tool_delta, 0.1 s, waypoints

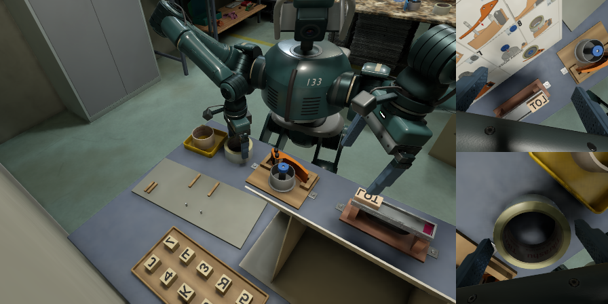R -13 614 663, 0 100 0, -35 0 94, 106. L 216 385 346, -26 96 -1, -6 0 100, 110. Base. Camera 1513, -5 70 71, 100 7 0

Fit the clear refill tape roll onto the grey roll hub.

R500500508500500500500 L500501500500502501500 B501500500
